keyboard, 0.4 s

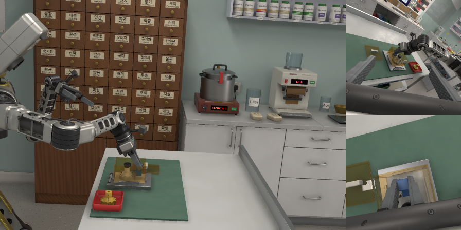R -91 619 1621, 48 88 2, 4 0 -100, 19. L -365 426 1856, 77 24 -59, -49 -38 -79, 110. Camera 1540, 2 24 97, 100 -7 0

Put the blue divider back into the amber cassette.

R> f10 x5
